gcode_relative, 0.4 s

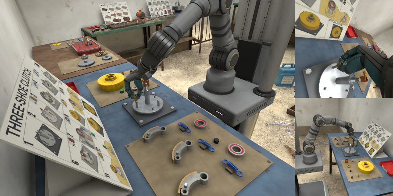R 522 2 77, -1 0 -100, 50 -87 0, 6, tips 13 30 104, 20 48 105, 5 49 105. Base. Camera 731 495 405, -39 -75 -54, -86 51 -8

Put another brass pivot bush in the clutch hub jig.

G91 G1 X-1.0 Y-0.3 Z-7.9 A-2.0 B-0.4 C0.1 S0.0
